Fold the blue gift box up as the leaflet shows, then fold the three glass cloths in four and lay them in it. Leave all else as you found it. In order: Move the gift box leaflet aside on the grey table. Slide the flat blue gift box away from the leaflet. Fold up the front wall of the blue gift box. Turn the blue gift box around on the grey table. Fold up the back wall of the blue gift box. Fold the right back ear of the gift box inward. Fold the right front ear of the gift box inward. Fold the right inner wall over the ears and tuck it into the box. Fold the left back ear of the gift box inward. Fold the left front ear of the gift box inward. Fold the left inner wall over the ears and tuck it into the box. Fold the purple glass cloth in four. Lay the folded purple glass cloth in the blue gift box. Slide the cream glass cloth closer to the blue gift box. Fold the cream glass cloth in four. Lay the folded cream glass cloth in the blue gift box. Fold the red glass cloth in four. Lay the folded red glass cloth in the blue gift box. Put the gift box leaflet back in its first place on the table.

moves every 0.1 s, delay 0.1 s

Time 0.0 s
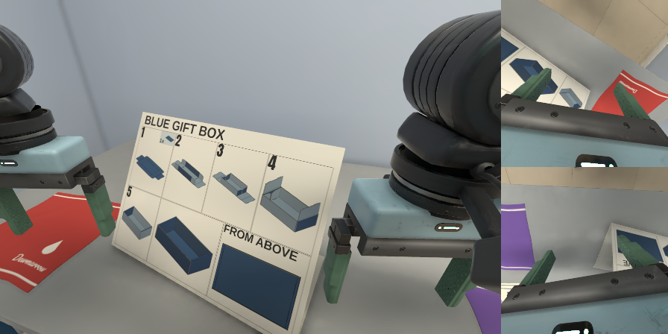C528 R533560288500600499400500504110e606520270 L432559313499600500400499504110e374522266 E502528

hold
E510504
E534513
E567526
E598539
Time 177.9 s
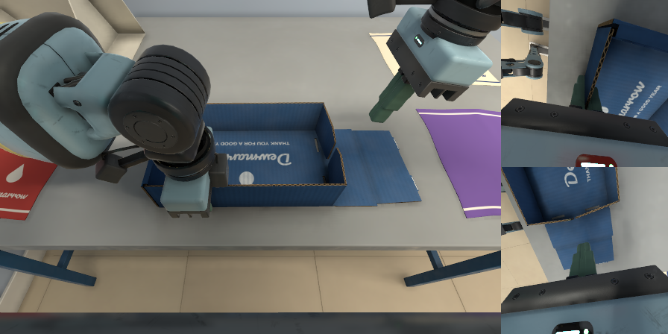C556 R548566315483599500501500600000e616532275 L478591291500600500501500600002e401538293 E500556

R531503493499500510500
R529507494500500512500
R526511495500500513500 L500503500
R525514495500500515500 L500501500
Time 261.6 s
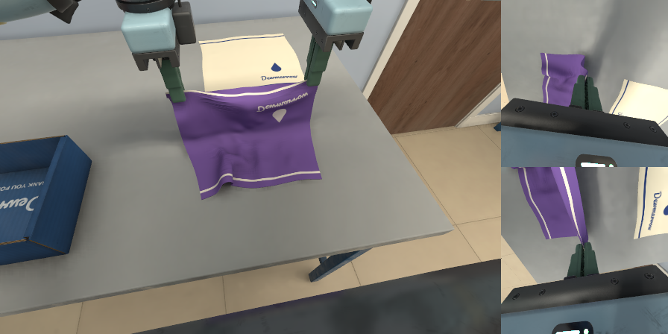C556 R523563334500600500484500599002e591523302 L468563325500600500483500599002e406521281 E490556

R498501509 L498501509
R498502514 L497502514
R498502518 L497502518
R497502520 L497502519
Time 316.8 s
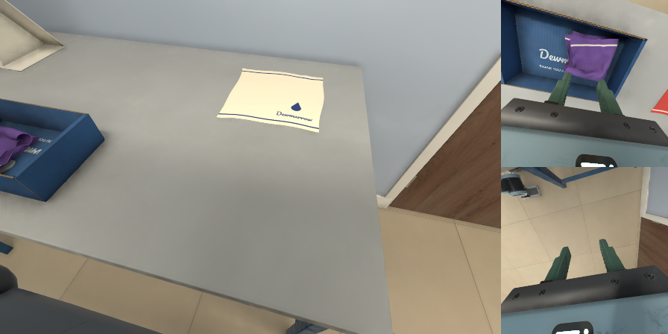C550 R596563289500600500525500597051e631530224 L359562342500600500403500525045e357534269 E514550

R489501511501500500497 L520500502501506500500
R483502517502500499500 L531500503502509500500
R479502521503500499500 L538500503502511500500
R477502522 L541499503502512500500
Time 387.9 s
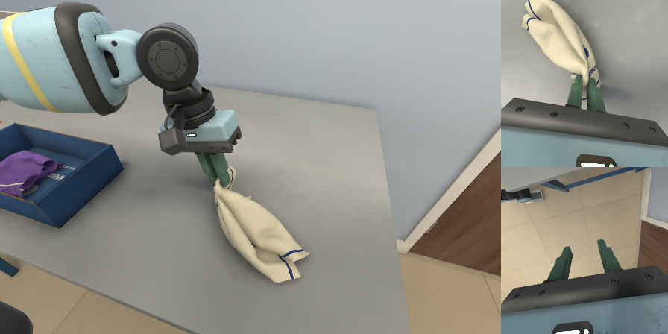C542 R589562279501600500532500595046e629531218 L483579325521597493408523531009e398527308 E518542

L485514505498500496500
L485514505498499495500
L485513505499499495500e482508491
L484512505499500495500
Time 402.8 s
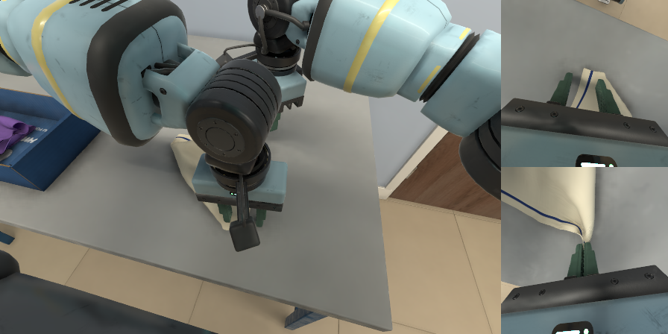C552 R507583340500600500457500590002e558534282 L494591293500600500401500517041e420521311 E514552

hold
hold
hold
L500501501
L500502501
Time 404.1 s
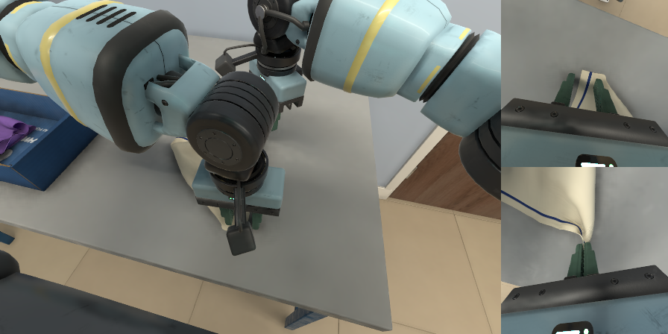C552 R507583340500600500457500590002e559534282 L493593293500600500402500518029e420522312 E514552

L497503501500500500494
L496503500
L496503500500500500494
L496503500
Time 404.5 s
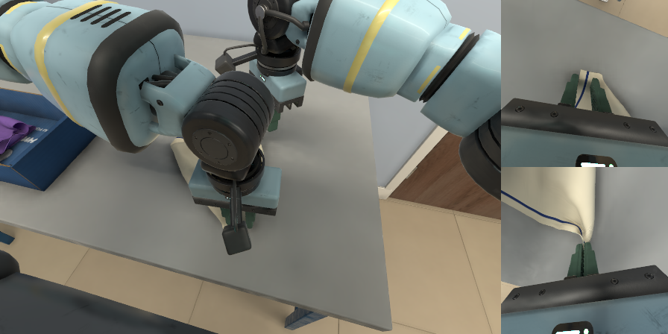C552 R507583340500600500457500590002e558534282 L492593293500600501402500518018e419522312 E514552

L497503501500500500494
L496503501
L496503501500500500497
L496503500
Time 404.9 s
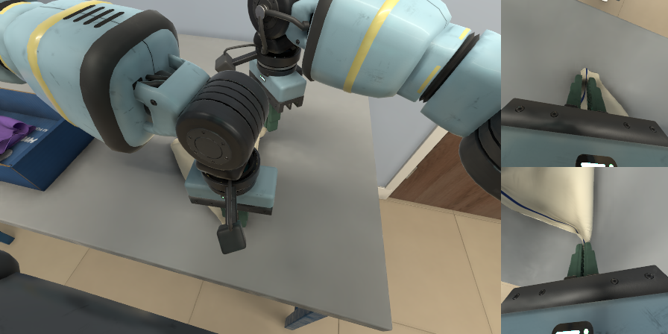C552 R507583340500600500457500590002e558534282 L490593293500600501402500518007e417522312 E514552

L497503500500500500495
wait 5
L499504500
hold
L499503500
hold
hold
hold
R501496500 L498497501
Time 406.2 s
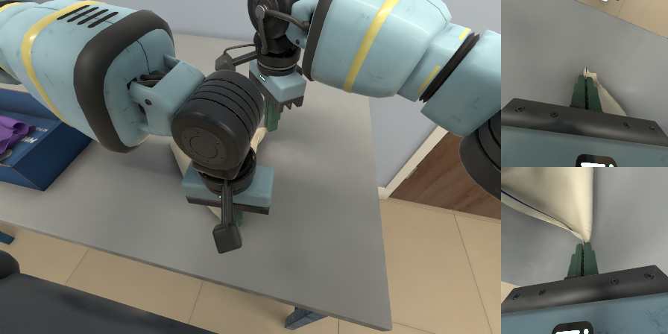C552 R507583340500600500457500590002e558534282 L490593293500600501402500518002e416523311 E514552

R502492500 L497490503499501500500
R503487500500501500500 L496482504
R504485499500502500500 L495476506500502500500
R505484498500503500500 L493474507500505501500
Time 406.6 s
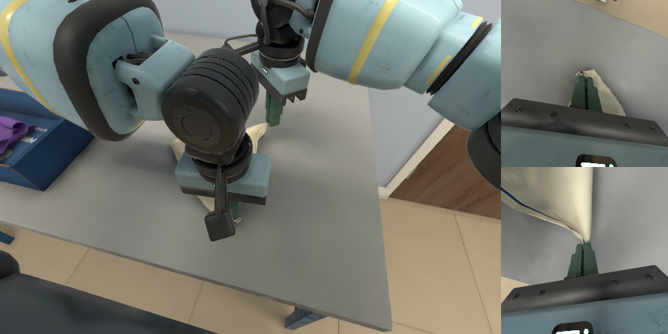C552 R508579340500600500458500591002e559532282 L488587295500600500402500519002e414521310 E514552

R506484498500503500500 L491476508500508501500
R506484498500504500500 L490480508500511500500
R505484498500505500500 L489484507500513500500e487493494
R505484497500505500500 L489485507500513500500
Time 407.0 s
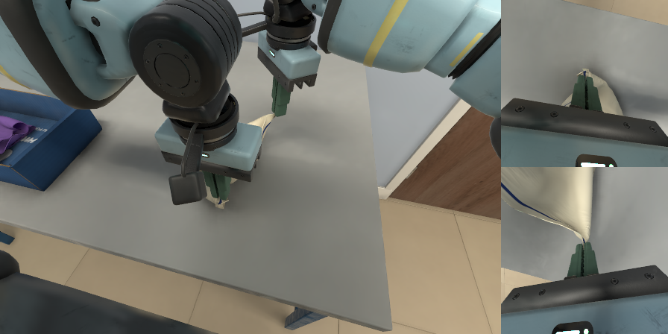C552 R511572339500600500463500593002e561528281 L484578298500600500405500532002e409518308 E514552

R505484496500505500500 L489485508500513500500
R504485495500505500500 L489486508500513500500
R503484495499505500500 L489486507500513500500
R502484493499505500500 L489485507500514500500
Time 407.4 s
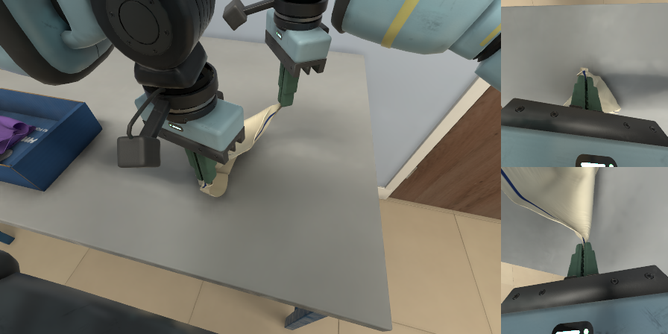C552 R513565337500600500470500595002e563525280 L480571302500600499414501550002e403516306 E514552

R501485491500506500500 L489485508500514500500
R500486491500506500500 L489486507500513501500
R500486491500506500500 L489486507500513501500
R500487490500505500500 L490486508501513500500
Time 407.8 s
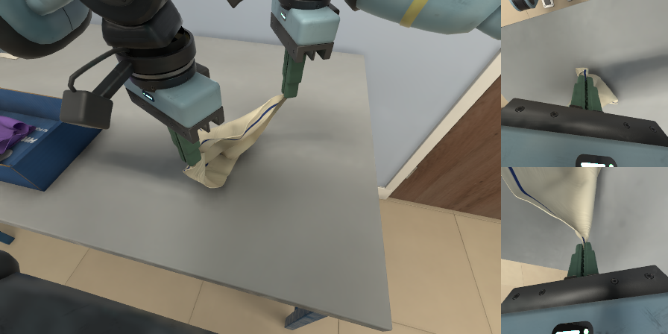C552 R513559333500600500478500598002e565521279 L475565305500600499426500567002e398516304 E514552

R500486489500505500500 L489485508501513500500
R499486489500506500500e504486495 L489485508500513500500e493496495
R499487490499506500500e504482494 L490486508500513500500e492496494
R500486490499505500500 L489486508500513500500
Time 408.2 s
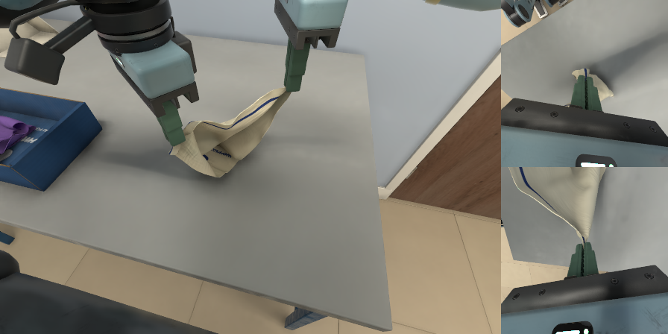C552 R513552329500600500487500599002e568517278 L470558308500600500441500581002e395515302 E514552

R500486490500505500500 L489486508500513500500
R499487489500506500500 L489486507500513500500
R499487489500506500500 L490485507500513500500
R498487489500505500500 L490485508500513500500
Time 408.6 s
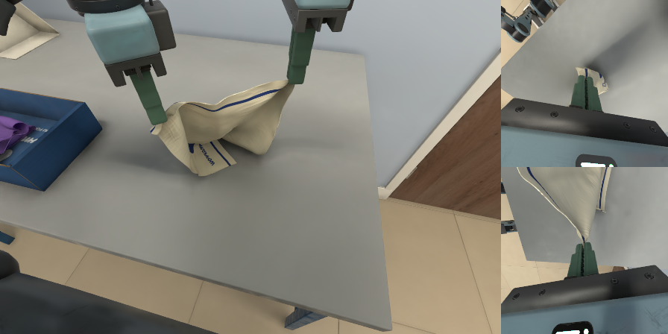C552 R513546324500600500495500600002e569512276 L465552312500600499458501591002e391515300 E514552

R497488489500506500500 L489486508500513500500
R497489488500506500500 L489486508500513500500
R496489487500506500500 L490486507501513501500
R495489487499506500500 L491486506501513501500
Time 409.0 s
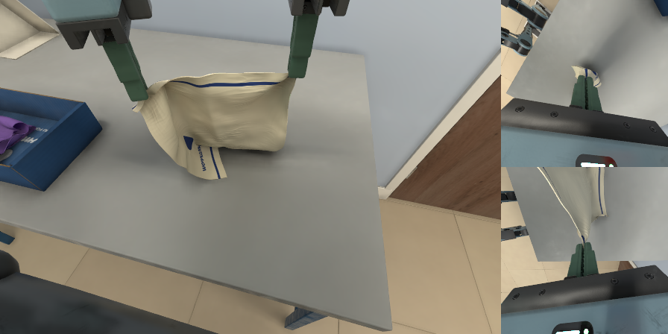C552 R511541319500600500504500600002e570508274 L461545315500600499477501597002e390515299 E514552

R495490487499506500500 L491486505500513500500
R495490487500505500500 L491486505500513500500e496496496
R495490487500505500500 L492486504500513500500
R495490487500506500500 L493487503500513500500
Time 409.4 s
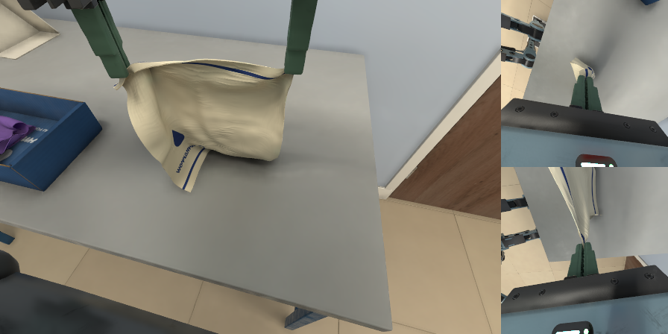C552 R509536313500600500513500599002e570505273 L457539318500600500497500600002e388513298 E514552

R495490487500506500500 L492487504500513500500
R495490487500506500500 L492487504500513500500
R495491488500506500500 L492487504500513500500
R497493490500505500500 L494490503500510500500
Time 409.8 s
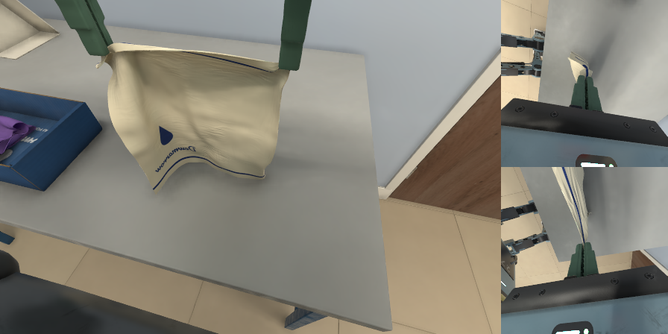C552 R507532307500600500522500598002e570502271 L454533319500600499517501599002e388513297 E514552

R498495493499503500500 L496493502501507500500e499495497
hold
L498499501500501501500
R501500500
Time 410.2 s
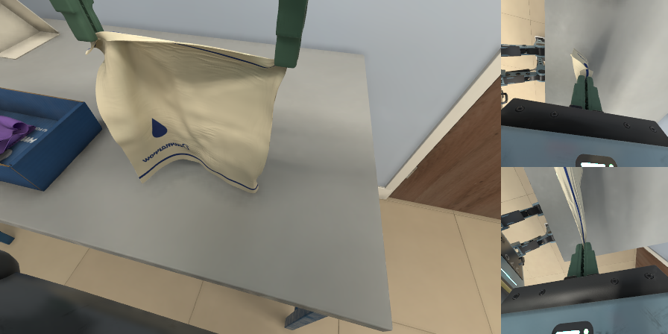C552 R506530305500600500525500597002e570500270 L452530320500600500526500597002e388511297 E514552

hold
hold
hold
hold
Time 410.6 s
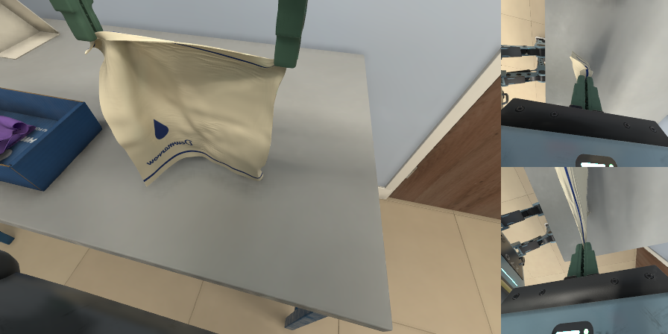C552 R505530305500600500525501597002e570500270 L452530320500600500526500596002e388511297 E514552

hold
hold
hold
hold
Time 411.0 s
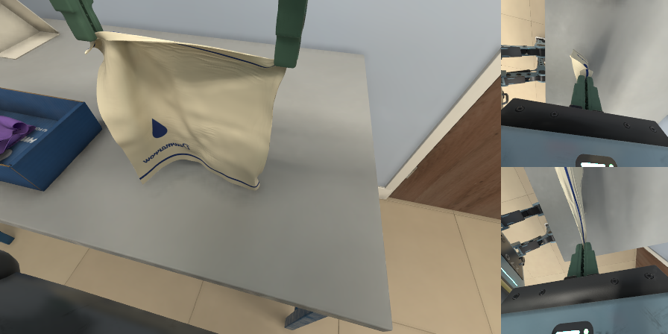C552 R505530305500600500525501597002e570500270 L452530320500600500526500596002e388511297 E514552

hold
hold
hold
hold
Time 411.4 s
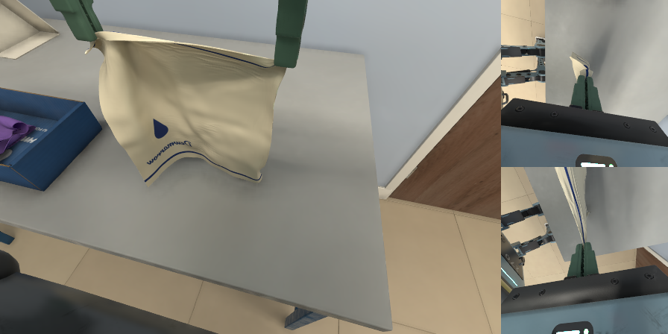C552 R505530305500600500525501597002e570500270 L452530320500600500526500596002e388511297 E514552

hold
hold
hold
hold
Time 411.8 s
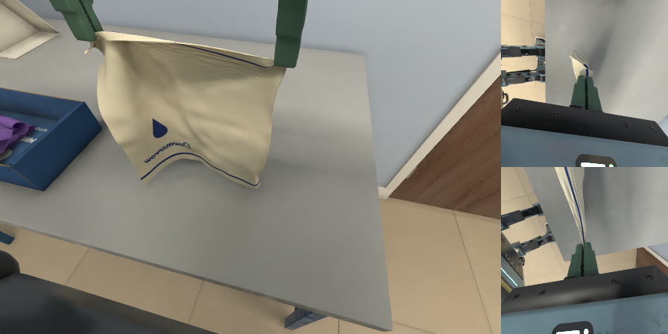C552 R505530305500600500525501597002e570500270 L452530320500600500526500596002e388511297 E514552

hold
hold
hold
hold
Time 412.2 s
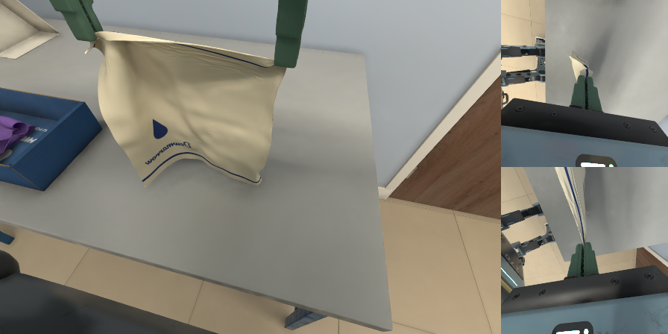C552 R505530305500600500525501597002e570500270 L452530320500600500526500596002e388511297 E514552

hold
hold
hold
hold
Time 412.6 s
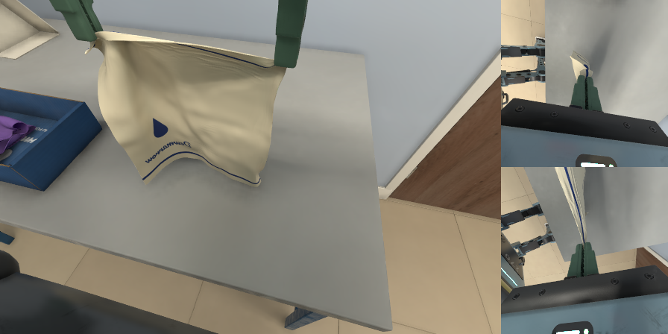C552 R505530305500600500525501597002e570500270 L452530320500600500526500596002e388511297 E514552

hold
hold
R501505502 L502504500500499500500
R502509504501500500500 L504509502
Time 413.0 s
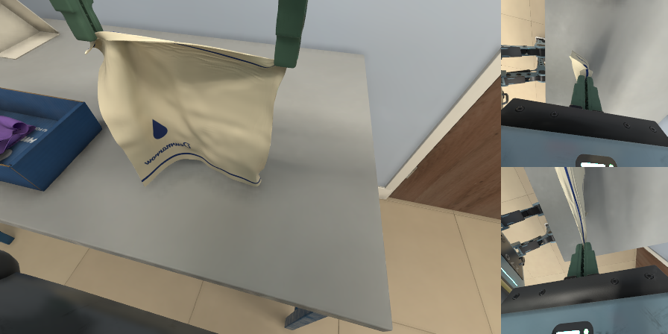C552 R505530305500600500525500597002e570500270 L452530320500600500526500597002e388511297 E514552

R503513508 L504513506500499500500
R503514512 L505515510
R503514514 L505514512501499500500
R504514514 L504513514
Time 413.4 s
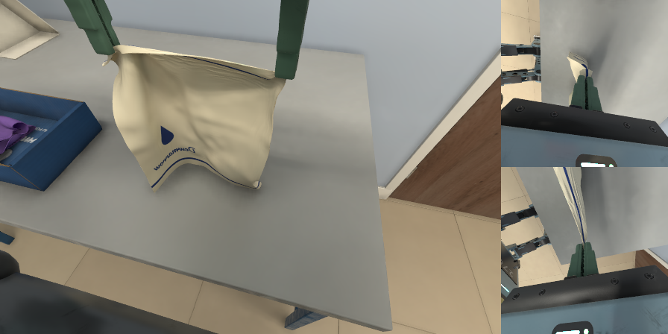C552 R506536309500600500525500597002e571503271 L454536323500600500525500597002e389513298 E514552

R504514514 L503513513
R503513514 L503514513
R503514513 L503514513
R503514513 L503514513
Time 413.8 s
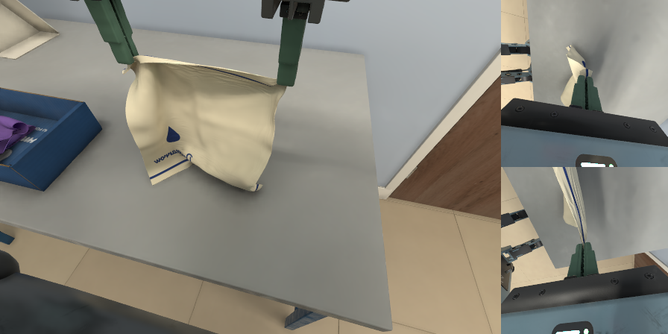C552 R508542315500600500525500597002e570507273 L456542329500600500525500597002e390516300 E514552

R503514512 L503515513
R503514512 L503514512500500500500e503504503
R504515513 L504514512e502503502
R504514513 L504514513
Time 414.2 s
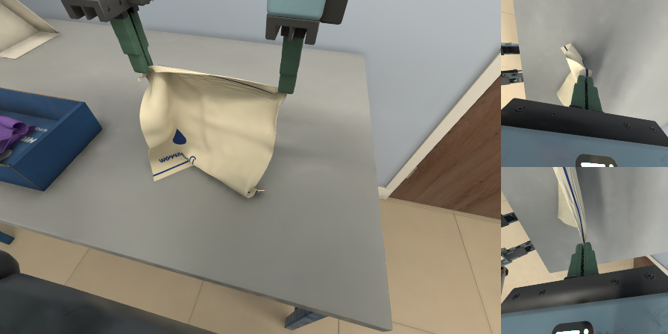C552 R509548320500600500525500597002e570510275 L457548334500600500525500597002e392519302 E514552

R503514512 L503515512
R503514512 L502514512
R503515512 L503514512
R503515513 L504514513
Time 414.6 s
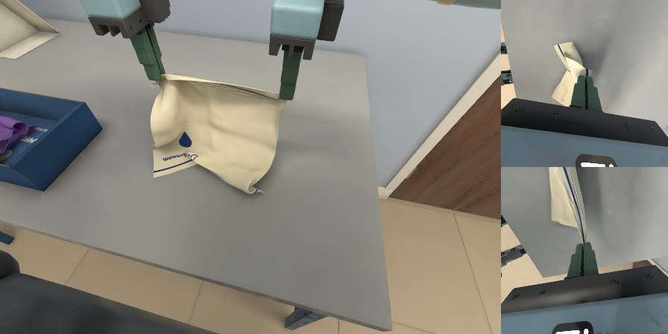C552 R511555326500600500525500597002e569514277 L459555340500600500525500597002e394521303 E514552

R503514513 L503515513
R504513513 L503514513
R504512514 L504512514
R504509516 L504509516
